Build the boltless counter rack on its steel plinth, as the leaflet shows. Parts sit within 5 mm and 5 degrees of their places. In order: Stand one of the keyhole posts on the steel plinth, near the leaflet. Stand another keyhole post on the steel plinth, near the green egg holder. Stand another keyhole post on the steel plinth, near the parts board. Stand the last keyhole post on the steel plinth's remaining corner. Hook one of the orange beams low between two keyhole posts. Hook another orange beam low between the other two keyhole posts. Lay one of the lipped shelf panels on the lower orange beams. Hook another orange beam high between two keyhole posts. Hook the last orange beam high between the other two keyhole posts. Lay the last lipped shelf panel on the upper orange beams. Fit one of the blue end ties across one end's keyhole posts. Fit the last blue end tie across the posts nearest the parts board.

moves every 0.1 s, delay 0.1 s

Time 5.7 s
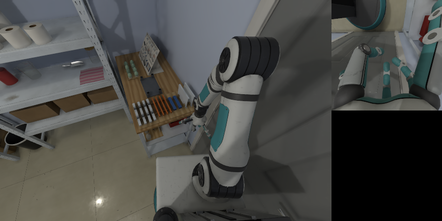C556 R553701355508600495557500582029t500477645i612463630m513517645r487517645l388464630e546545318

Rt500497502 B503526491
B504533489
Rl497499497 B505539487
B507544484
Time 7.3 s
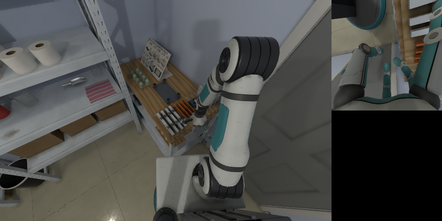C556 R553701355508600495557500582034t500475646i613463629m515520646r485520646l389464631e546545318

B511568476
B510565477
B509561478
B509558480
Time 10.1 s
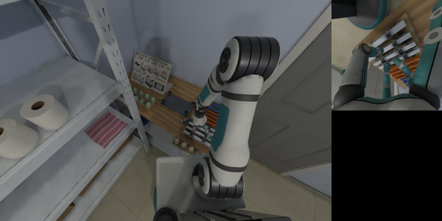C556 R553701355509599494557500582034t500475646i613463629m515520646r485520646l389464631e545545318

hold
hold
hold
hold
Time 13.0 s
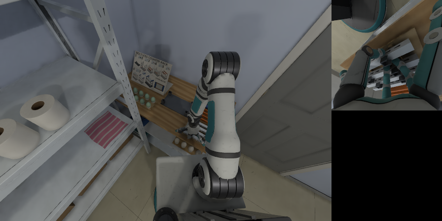C556 R548729352509599494554500584025t500480647i613463629m512516647r487517647l387464629e543566338

Rt500503498m499498498r501498498
Rt500506496i497501503m498496497r502496496l502501502
Rt500507496i495502505m498496497r502496496l506502505
R501497499t500507497i494502505r502495498l507502506
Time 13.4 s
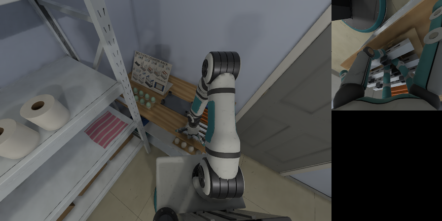C556 R548729352509599494554500584020t500482647i612464629m510515647r490515647l388464630e543566338

R503488498i494502505l506502505
R506478496i494502505m498495498l503501502
R508472494i494502505l501500501
R510470493i494502504
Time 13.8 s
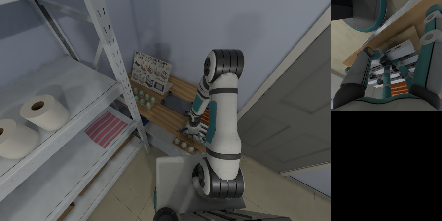C556 R549724352509599494554500584019t500483647i605466635m510515646r490515647l398467638e544562335

R514465490i495502504
R519462487
R520466486i496501502m500496499r501495498l499500499
R518474487i501500499r500495498
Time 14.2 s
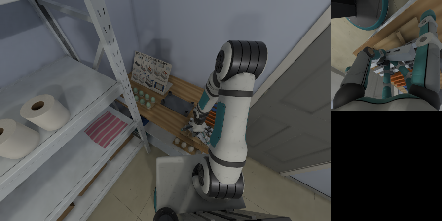C556 R555710348508600495554500584019t500482647i600468640m509514646r490514647l398467639e548549323

R511485493i501499499r500495498
R505495497i498500501m500495498
hold
Ri498501501
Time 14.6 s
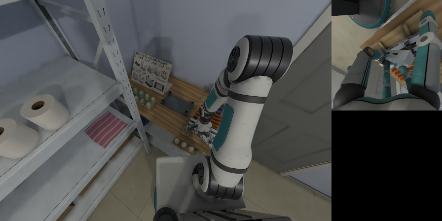C556 R560703345508600495554500584019t500482647i599468640m510514646r490514647l401468641e550544316

Ri498501501r500495498
hold
hold
Ri498501501m501495499
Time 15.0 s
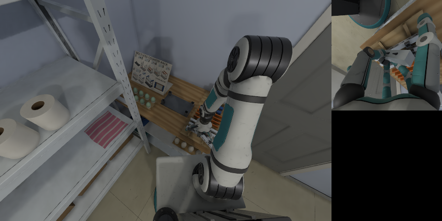C556 R560703345509599494554500584019t500482647i595469642m510514646r490514647l402468641e550544316

hold
hold
R500486499t500512493i501500499m498492496r502492496
R500472499t500518489m495487492r506487492
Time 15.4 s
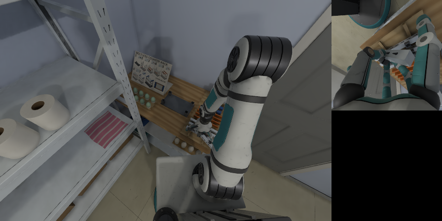C556 R560702345509599494554500584019t500482647i594470643m510514647r490514647l402468641e550544316

R500465499t500521487i499500501m493485491r507485491l497499498
R500464502i497501502m494486492l498499498
R494465519499501501500i496501502l498499499
R488469538500502504500m495486492
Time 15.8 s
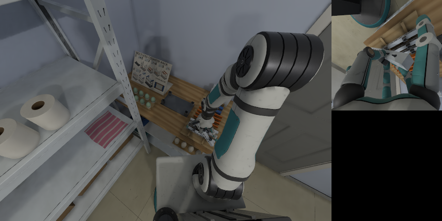C556 R559688346508599494554500584016t500483647i593470644m509513646r491513646l401468640e548537303

R482478552500502506500i497501501l503501502
R479487557501502507500
R477491559502502508500r505486492l502501501
R477491559503503509500l501501501
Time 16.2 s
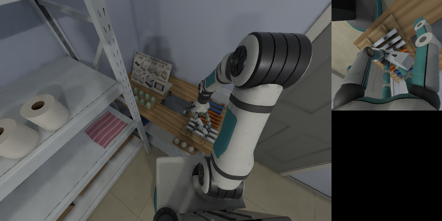C556 R551680368500600495557504582016t500483647i589471645m509513646r491513646l402468641e546538305

R477491559504503510500m496486492l502501501
R477491558505503510500
R477491558506502511500m496485492l500500499
R477492559506502511500l501500500
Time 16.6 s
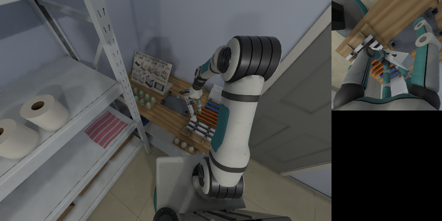C556 R540676394486599501559508580016t500483647i589471645m509513646r491513646l405469643e546545317

R478494559507502512500l503501501
R478495559508501512500l505501503
R477496558510500512500
R476496558511500512500l504501502
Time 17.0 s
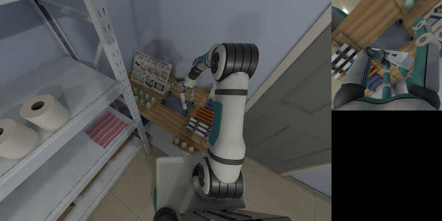C556 R529674420469595510559511580016t500483647i589471645m509513646r491513646l408470644e546554328

R476496558512499513500m497485492l501501500
R476496558513499513500
R477498557515499512500r504486492l501500500
R479501553516499511500
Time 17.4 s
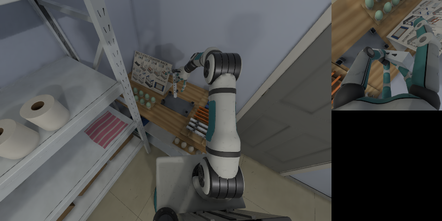C556 R519672442454586522556508582016t500483647i589471645m509513646r491513646l410471645e545568339

R485510538512500508500
R493517522508500505500
R498513508
R501504501502501501500
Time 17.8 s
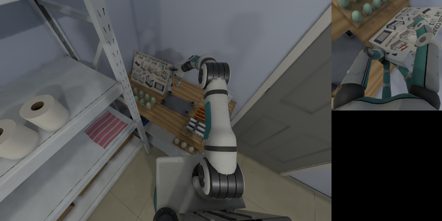C556 R511677460444575535554501584016t500483647i589471645m509513646r491512646l411471645e545581346

R502499499
hold
hold
hold
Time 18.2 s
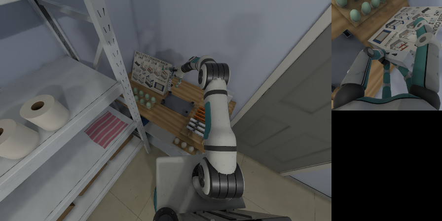C556 R511677461444574536555500584016t500483647i589471645m509513646r491512646l411471645e545582347

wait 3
Rt500521487m498485493r503486493
R501498498
hold
R501498499
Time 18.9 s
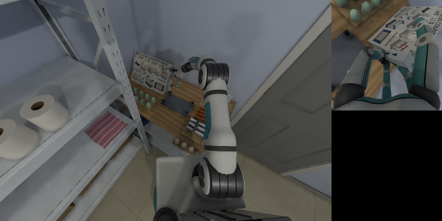C556 R512677460444575537555500584017t500483647i589471645m510513646r491512646l411471645e545582347

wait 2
R501499498
R502500496500501501500
R503502494500502501500
R503502494500503500500
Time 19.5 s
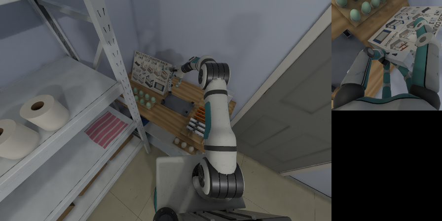C556 R512677460444574537555500584017t500483647i589471645m510513646r491512646l411471645e545582347

R503502495
R503502495500502500500t500521486r502486493
R503503496500502500500
R502503497
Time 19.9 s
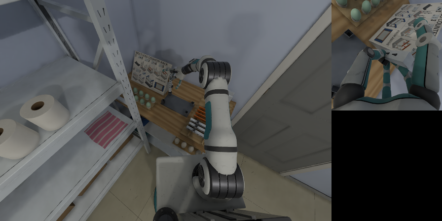C556 R513679458445574538558501581017t500483647i589471645m510513646r491512646l411471645e545580346

R501504498
R500505499
R500504500
R500503501499500500500
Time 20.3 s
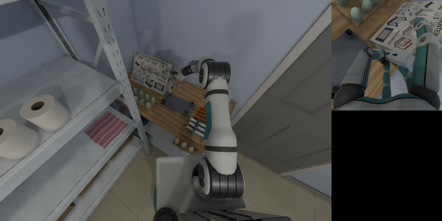C556 R513682458446575539559500581017t500483646i589471645m510513646r491512646l411471645e545581346

R500503501
R499504501499500499500
R499504501499500499500
R499503501499500499500
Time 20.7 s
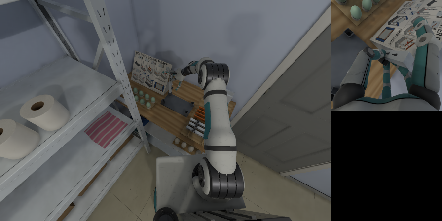C556 R512684459446575538559501581017t500483646i589471645m510513646r491512646l411471645e545583347

R499504500499500499500
R500504500t500522486m499484492r501486493
R501504499499500500500
R501504499
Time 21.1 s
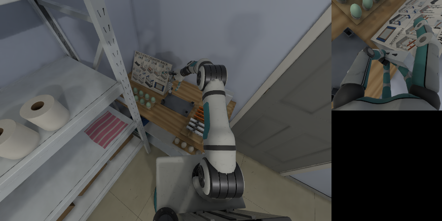C556 R512686460448577537559501581017t500483646i589471645m510513646r491513646l411471645e544586348

R501504499
R500504499
R500504499
R501505499
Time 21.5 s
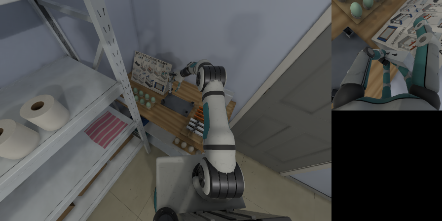C556 R512688460447577536559502581017t500483646i589471645m510513646r490513646l411471645e544587349

R501504499
R501502498
R501500498
hold
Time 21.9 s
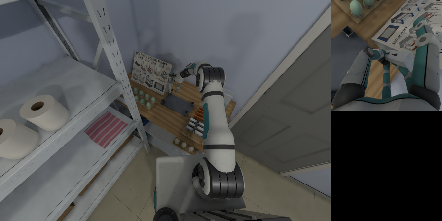C556 R512691460447577536559502581017t500483646i589471645m510513646r490513646l411471645e544589349

Rr500486494
Rt500520487m496488493r503490495
Rt500509495m499494497r500494498
Rt500499500m501500500r500499500
Rr499500500
Rm501500500r499501500
Rt500500499m501501500
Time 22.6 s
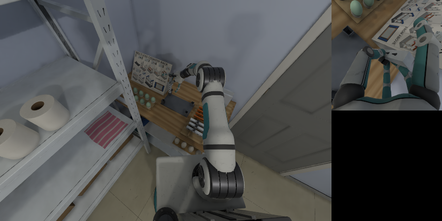C556 R512691460447577536559502581019t500481647i589471645m510514646r491513646l411471645e544589350

Rt500499500m502502500r498502500
Rt500495500i504499498m504505500r496505500l496499498
Rt500492500i514495492m505507500r494507500l488496493
Ri516495491l487496492
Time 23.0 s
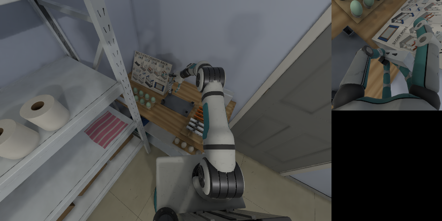C556 R512691460447577536559502581024t500479647i590471645m512516646r489516646l410471645e544589350

Rt500497499i515495490r497504500l487496492
Rt500499500i511496491l490497493
Ri508497493l492497494
R504493496l493498494
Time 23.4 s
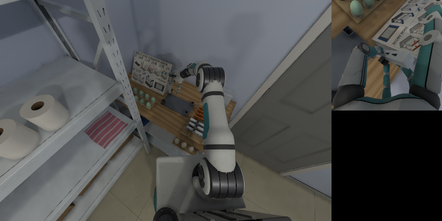C556 R512691460447577536559502581038t500473646i607465634m516521646r484521646l395466636e544589350

R510486493l494498495
R513481491
R513481490
R509487493
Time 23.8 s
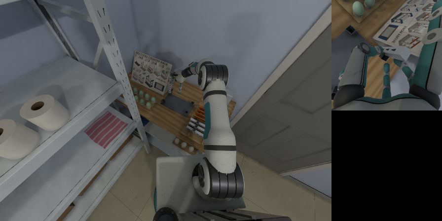C556 R515686457447577536559502581039t500472647i612463630m516522646r484522646l387463629e546584348

R504494497
hold
hold
hold
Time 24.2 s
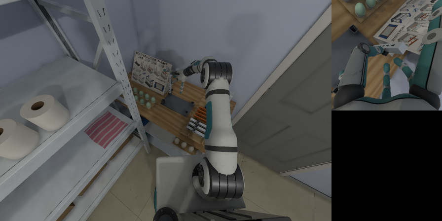C556 R517683456447577536559502581039t500472647i612463630m516522646r484522646l387463629e547581346

hold
hold
hold
hold
